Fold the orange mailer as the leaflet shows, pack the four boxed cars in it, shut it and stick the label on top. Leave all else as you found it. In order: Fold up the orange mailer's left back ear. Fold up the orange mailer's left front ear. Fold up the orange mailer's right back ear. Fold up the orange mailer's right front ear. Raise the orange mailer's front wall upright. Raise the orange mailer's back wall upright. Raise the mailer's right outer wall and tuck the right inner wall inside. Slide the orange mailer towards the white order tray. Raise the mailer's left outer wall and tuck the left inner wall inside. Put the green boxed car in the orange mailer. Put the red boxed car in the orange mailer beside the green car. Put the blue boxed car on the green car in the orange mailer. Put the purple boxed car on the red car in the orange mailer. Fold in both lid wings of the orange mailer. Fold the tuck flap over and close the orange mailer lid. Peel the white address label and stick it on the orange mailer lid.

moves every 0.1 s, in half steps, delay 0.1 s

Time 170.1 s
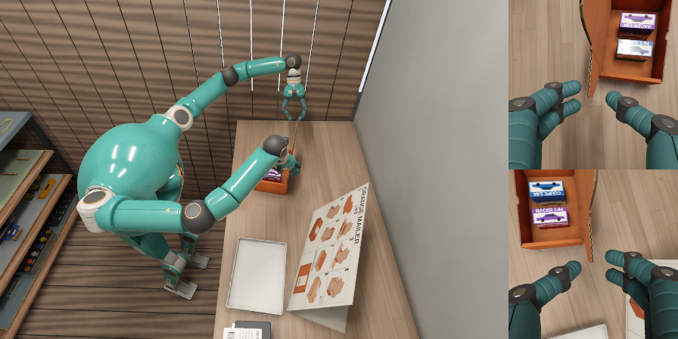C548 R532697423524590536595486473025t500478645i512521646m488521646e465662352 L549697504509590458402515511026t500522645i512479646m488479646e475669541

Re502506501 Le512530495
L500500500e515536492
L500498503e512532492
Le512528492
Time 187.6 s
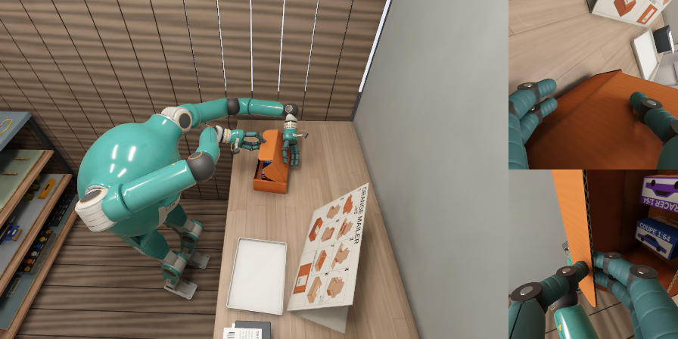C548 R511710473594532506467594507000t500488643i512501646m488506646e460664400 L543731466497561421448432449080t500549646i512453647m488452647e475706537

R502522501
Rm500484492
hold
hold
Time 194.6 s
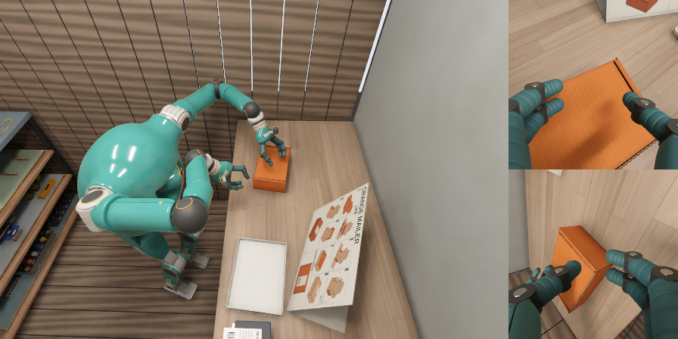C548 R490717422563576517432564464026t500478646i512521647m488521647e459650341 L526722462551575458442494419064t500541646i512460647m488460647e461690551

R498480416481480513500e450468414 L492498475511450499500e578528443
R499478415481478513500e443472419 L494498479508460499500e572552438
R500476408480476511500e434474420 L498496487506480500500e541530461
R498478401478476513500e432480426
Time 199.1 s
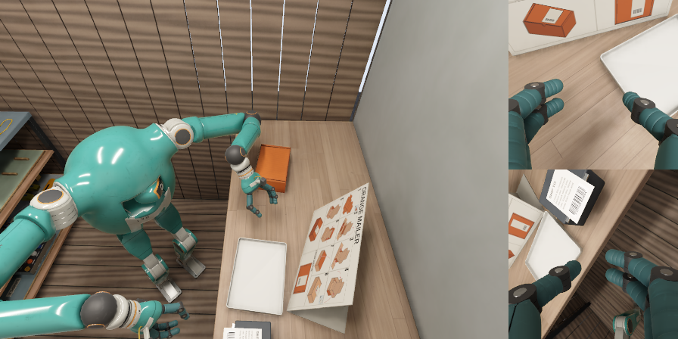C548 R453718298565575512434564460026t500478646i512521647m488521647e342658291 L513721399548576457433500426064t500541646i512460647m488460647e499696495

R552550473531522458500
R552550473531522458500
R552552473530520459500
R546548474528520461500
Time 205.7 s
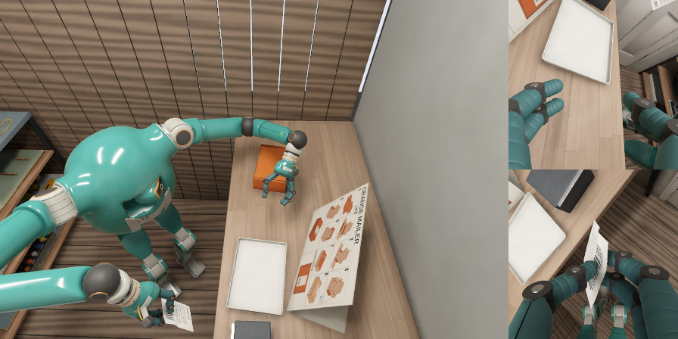C548 R439701305529595495429518432000t500497643i512513648m488506646e349637299 L523714405458562434414451509064t500541646i512460647m488460647e498704493

R463484518482486527500 L499498502500500500500
hold
R500500500t500508496m500491496
Rt500506497i500495498m500492496
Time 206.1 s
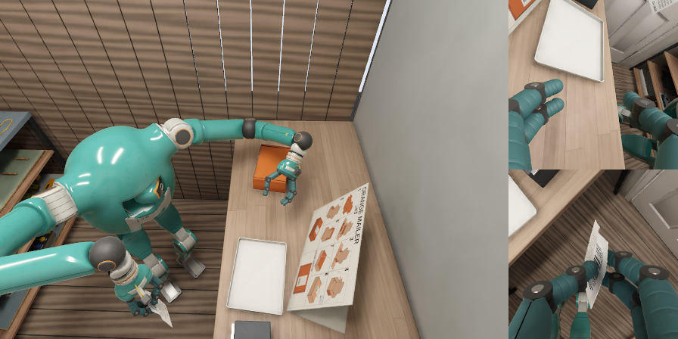C548 R433698308515598486433500425000t500497643i512513648m488506646e351634300 L523714405456561434414450511064t500541646i512460647m488460647e498704493

hold
hold
B500501503
B500502513
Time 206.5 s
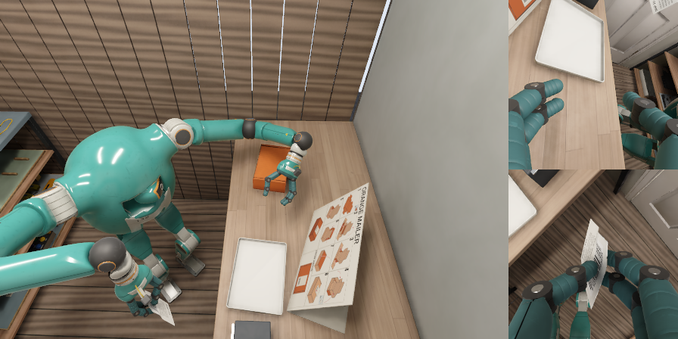C548 R433698308515598486433500425000t500497643i512513648m488506646e351634300 L523714406457561434414450511064t500541646i512460647m488460647e498704493

B499504527
B498506541
B497507552
R500500503 B497508561
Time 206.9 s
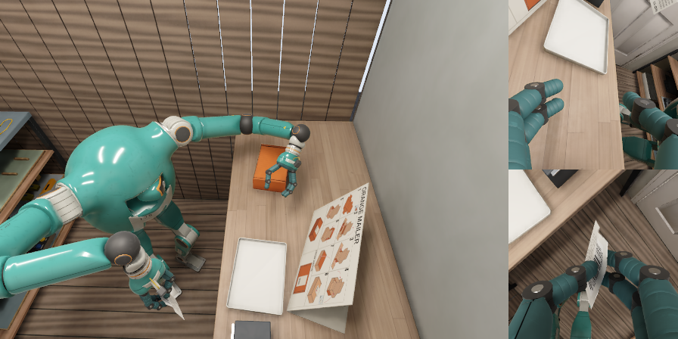C548 R447698318517598488443500418000t500497643i512513648m488506646e367634300 L525714425465561429413450500064t500541646i512460647m488460647e490704509

B497509567
B497510571
B497510572
B497510570
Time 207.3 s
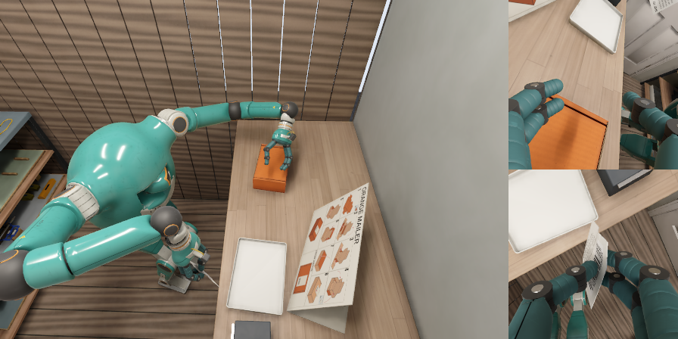C548 R468699337518598491459500409000t500497643i512513648m488506646e396634306 L524714457479561424415450484064t500541646i512460647m488460647e471704536

B497509564
B497508557
B498507548
B499505535
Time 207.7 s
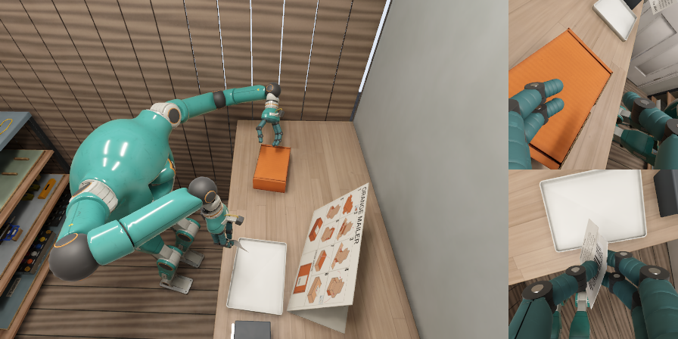C548 R484698360520598495477500403000t500497643i512513648m488506646e418634315 L517714488494561421419450468064t500541646i512460647m488460647e451704555

B499503521
hold
hold
hold
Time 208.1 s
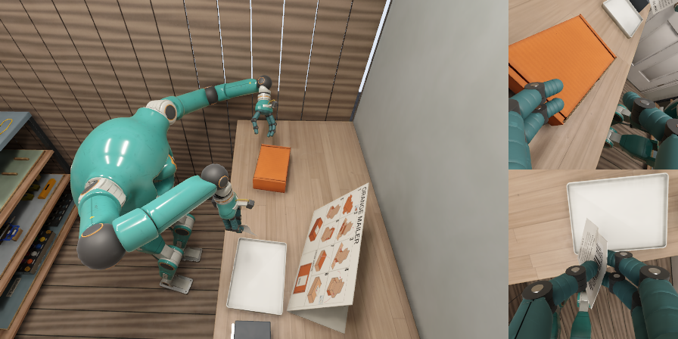C548 R488698367520598496482500402000t500497643i512513648m488506646e422634317 L513714497498561421421450464064t500541646i512460647m488460647e446704558

hold
hold
hold
Rm500491496
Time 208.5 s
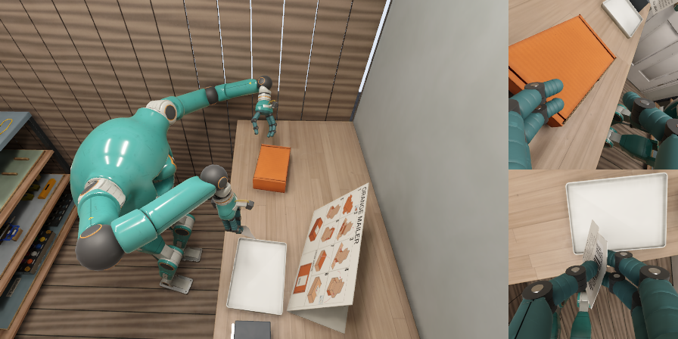C548 R488698366520598496482500402000t500497643i512513648m488506646e422634317 L514714497498561421421450464064t500541646i512460647m488460647e447704558

hold
hold
R509506539509512492500 L531512492
R517514578520526483500 L563524485
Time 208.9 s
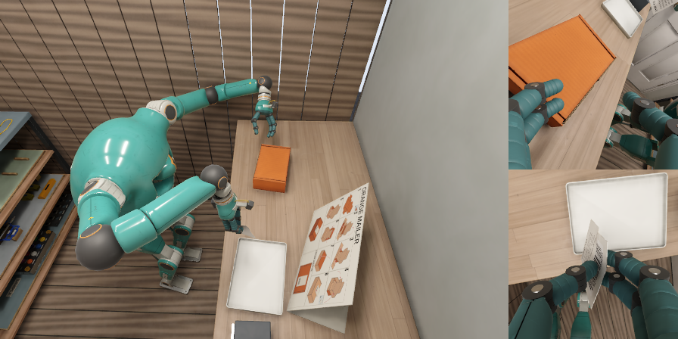C548 R489699370522597498479503402000t500497643i512513648m488506646e423634318 L516715496498561421421450464064t500541646i512460647m488460647e449705556

R523518593524530481500 L577530481
R521518592524528481500t500507496m500490495e531488532 L575530483
R520516591525528480500t500506497e533486539 L572528483
R518516592525530480500t500507496 L572528483501500498500
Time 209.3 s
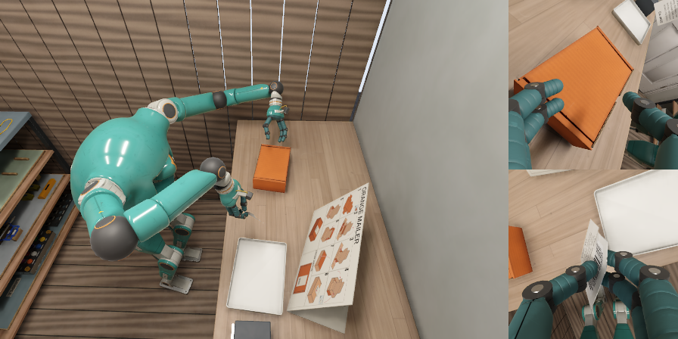C548 R493702387536593507462521410000t500497643i512513648m488506646e431632325 L531721493497561421421450464064t500541646i512460647m488460647e462705545

R518518592526530482500t500507497 L574530482
R520518591526530482500t500506497m500491496 L570528483
R520518591525530480500 L542516488
R518518592525530480500e550502574 L514504496
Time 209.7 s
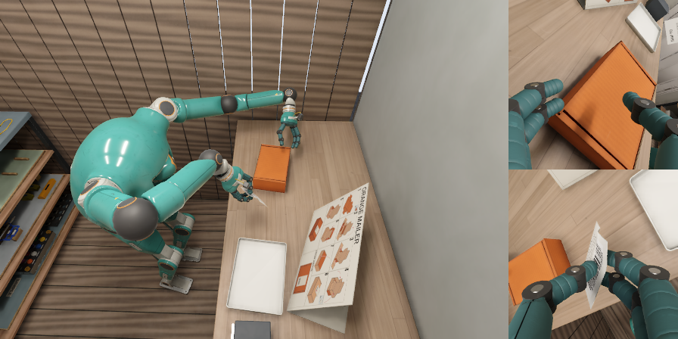C548 R498706408551585513448543426000t500496643i512513648m488506646e441631337 L545727489497561421421450465064t500541646i512460647m488460647e474700531

R517516594524530481500
R520516594524532481500 L500500503500500500500
R521518592525532480500
R521520589525530480500e546534597
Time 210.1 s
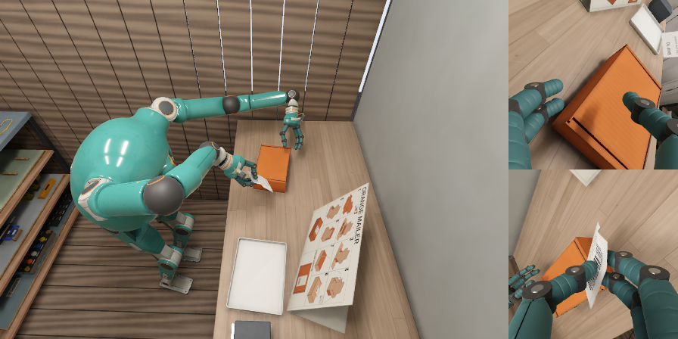C548 R503710428567573513441562448000t500496643i512513648m488506646e453636356 L546727489497561421421450464064t500541646i512460647m488460647e474700531

R520518591524530481500e539538602
R520518591524530481500e532546604
R521520592524530481500t500507497e523550615
R521520592524530481500e513550614
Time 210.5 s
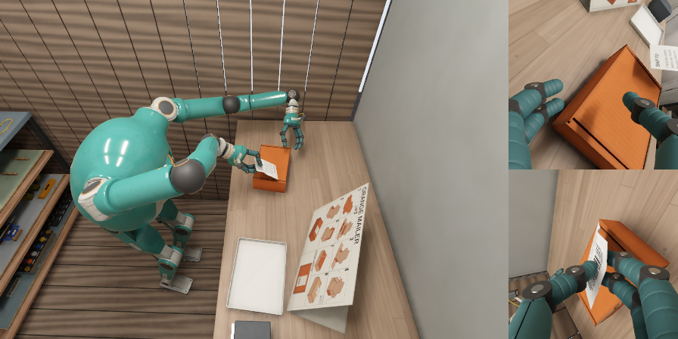C548 R508714448579560508443578474000t500496643i512513648m488506646e460645380 L546727489497562421421450464064t500541646i512460647m488460647e474700531

R521518592524530481500e502558615
R519518585523528483500t500508496m500490495e494558605
R511508552513518488500t500509495i500494498m500489494 L500496500
R500508516504506495500t500510495 L497508500500500500500
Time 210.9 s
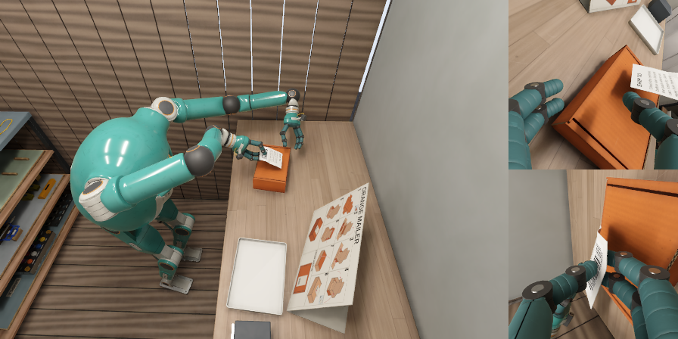C548 R513717467588548499452588500000t500497643i512513648m488506646e460656401 L546727489497561421421450464064t500541646i512460647m488460647e474701531

Rt500508496m500490495
R501500498t500505497m500491496
Rt500506497 L500500500
hold
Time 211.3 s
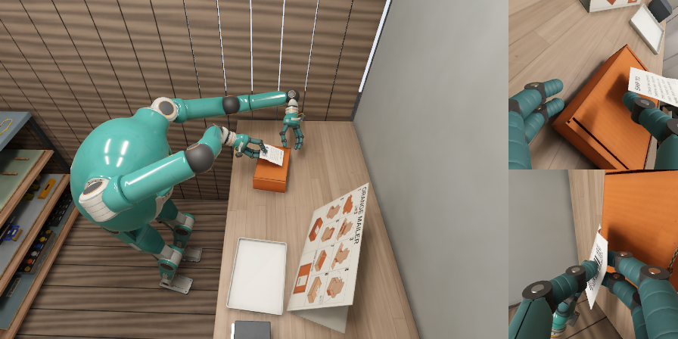C548 R513717468588547498453588501000t500496643i512513648m488506646e460656402 L546727489497561421421451464064t500541646i512460647m488460647e474701531

Re489476509
R499500502e476452524
Re468448534
R497502500e464450535
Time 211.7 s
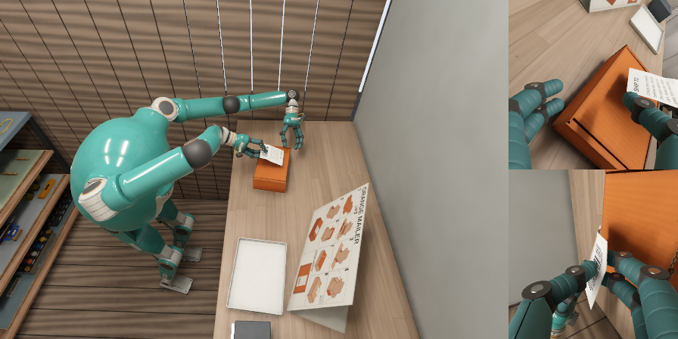C548 R513717468589547499453589501000t500496643i512513648m488506646e456649406 L546727489497561421421451464064t500541646i512460647m488460647e474700531

R499498502e460450537
R497506500500498503500e462462538
Re469468526
hold
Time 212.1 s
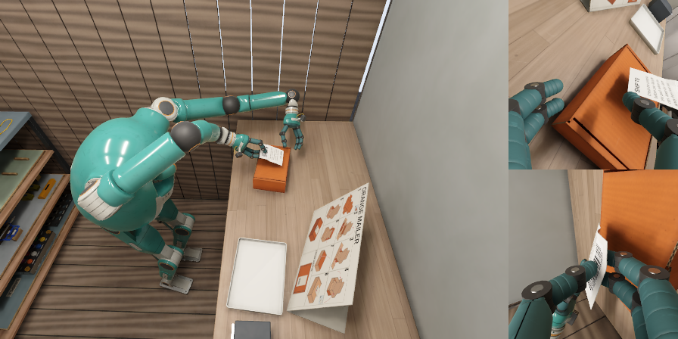C548 R513717468588547499453588501000t500496643i512513648m488506646e448640414 L546727489497561421421451465064t500541646i512460647m488460647e474700531

hold
hold
R501504498490502502500
R503508497482504503500
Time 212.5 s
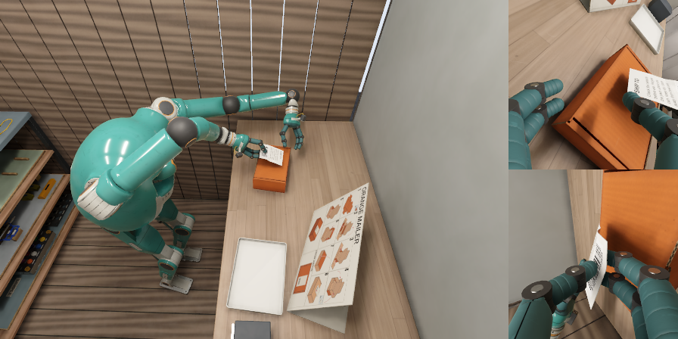C548 R513717468588547499453588500000t500496643i512513648m488506646e447640415 L546727489497561421421451464064t500541646i512460647m488460647e474701531

R503510497479504506500 L500500500
R504510495479504506500
R504510495479504503500
R503510497479504503500
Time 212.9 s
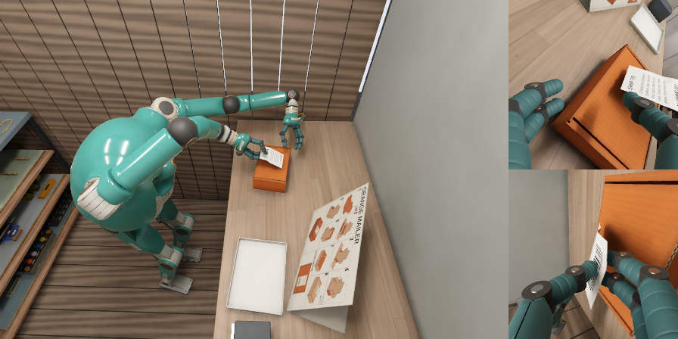C548 R514719467586549488450585488000t500496643i512513648m488506646e446643419 L546727489497561421421451464064t500541646i512460647m488460647e474701531

hold
hold
hold
hold
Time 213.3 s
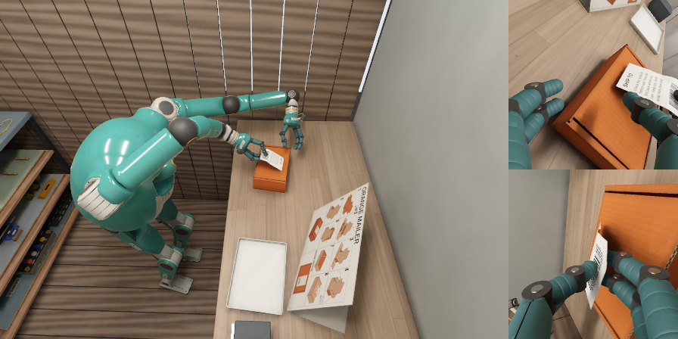C548 R514720466585549483448584482000t500496643i512513648m488506646e446645420 L546727489497561421421451464064t500541646i512460647m488460647e474701531

hold
R501498498
hold
hold
hold
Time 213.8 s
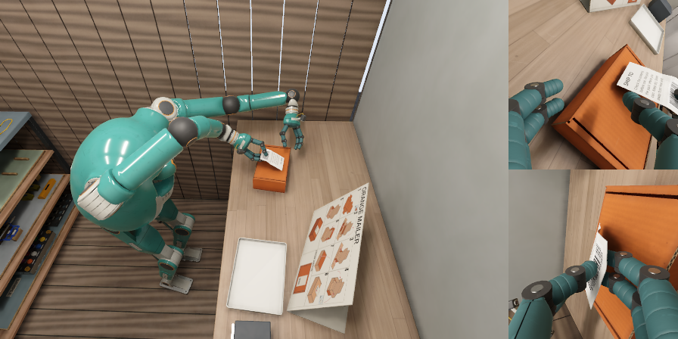C548 R514720466585549483448584482000t500496643i512513648m488506646e446644420 L546727489497561421421451464064t500541646i512460647m488460647e474701531

R500516497 L495506478
R500532494498500499500 L489514454
R498534496500498494500 L489518446
R498528499499498492500 L490516447499502502500
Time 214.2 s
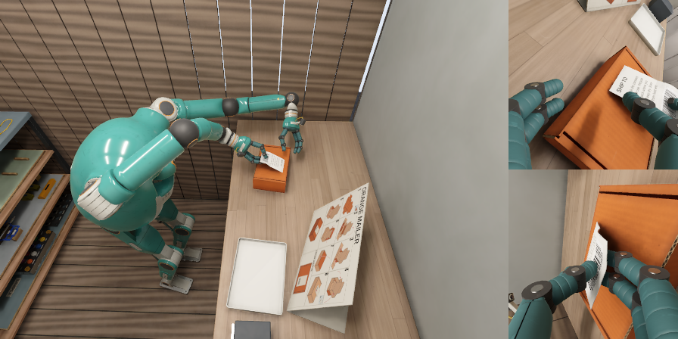C548 R514725465586548484450585482000t500496643i512513648m488506646e447648421 L544729481497561421421451464064t500541646i512460647m488460647e472705531

R496526499499498492500 L491522458
R494522500501498490500 L493526468
R497514500 L496528483
L498528496
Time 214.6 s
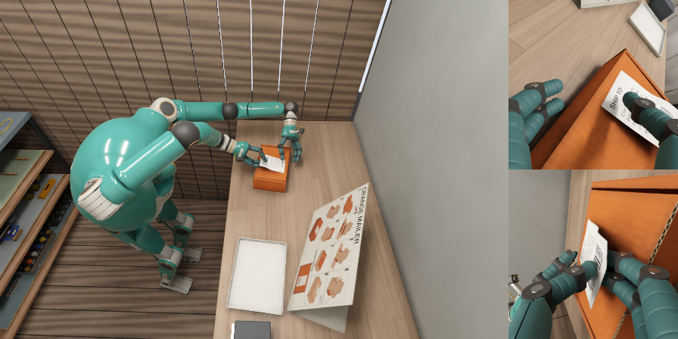C548 R513729465590542485456588481000t500496643i512513648m488505646e446651423 L543735474496561421420450466064t500541646i512460647m488460647e472709529

L502524501
Rt500508496m500490495 L503518500
Rt500510495 L501514498
Rm500489495 L500514500
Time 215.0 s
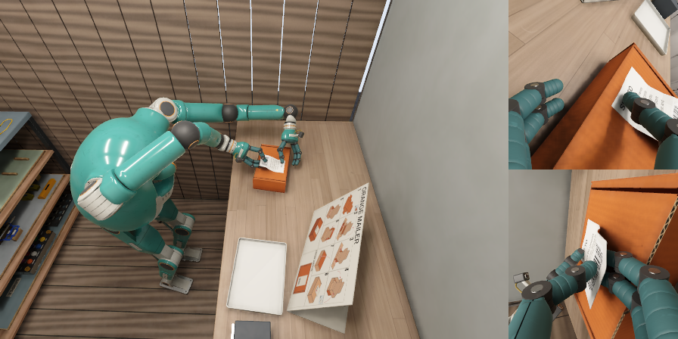C548 R513729465589542485456588481000t500496643i512513648m488506646e446651423 L543739474496561421420450466065t500542646i512460647m488460647e471710529

hold
hold
Ri500495499 Lt500498500
hold
Rt500507497i500496499m500492496 L500506500t500497500
